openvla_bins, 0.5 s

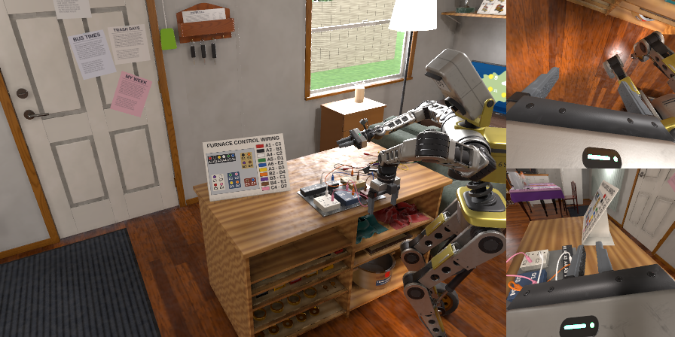R 448 -126 1919, -96 29 -2, -21 -63 74, 20. L 509 148 1468, 5 89 45, 88 -25 40, 110. Base. Camera 990, -5 -89 -45

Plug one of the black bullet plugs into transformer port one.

159 118 145 123 194 154 47 128 128 128 128 128 128 255 128 128 128
